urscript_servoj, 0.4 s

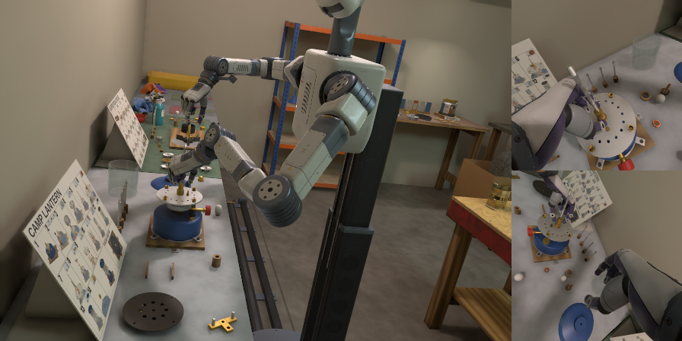R joints 47 81 -51 125 86 -54 -4, 444 -274 1133, 0 0 -100, 71 71 0, 27, tips 15 18 124, 15 76 125, 6 44 75, -10 40 67, -21 39 60. L joints 38 32 -65 116 22 -70 74, 475 5 1001, -5 -35 -94, -100 9 2, 12, tips 15 -27 124, 15 -67 125, 6 -43 74, -10 -40 66, -22 -39 59. Torso joints 862. Base. Camera 513 1326 1538, -19 -92 -33, -98 14 15
servoj([0.8272, 1.4090, -0.8859, 2.1807, 1.4953, -0.9466, -0.0645]) # right
rq_move(183) # right
set_thumb([0.015, 0.018, 0.124]) # right
set_index([0.015, 0.076, 0.125]) # right
set_middle([0.006, 0.044, 0.075]) # right
set_ring([-0.010, 0.040, 0.067]) # right
set_little([-0.021, 0.039, 0.060]) # right
servoj([0.6604, 0.5545, -1.1314, 2.0286, 0.3830, -1.2175, 1.2986]) # left
rq_move(222) # left
set_thumb([0.015, -0.027, 0.124]) # left
set_index([0.015, -0.067, 0.125]) # left
set_middle([0.006, -0.043, 0.074]) # left
set_ring([-0.010, -0.040, 0.066]) # left
set_little([-0.022, -0.039, 0.059]) # left
set_torso([0.862])
set_base([0.000, 0.000, 0.0000])

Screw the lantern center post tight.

servoj([0.8288, 1.4057, -0.8861, 2.1821, 1.4907, -0.9501, -0.0598]) # right
rq_move(182) # right
set_thumb([0.015, 0.017, 0.124]) # right
servoj([0.5639, 0.4075, -1.1045, 2.0495, 0.0770, -1.5496, 1.6288]) # left
set_thumb([0.015, -0.027, 0.125]) # left
set_little([-0.021, -0.039, 0.058]) # left
set_base([0.000, 0.000, -0.0004])
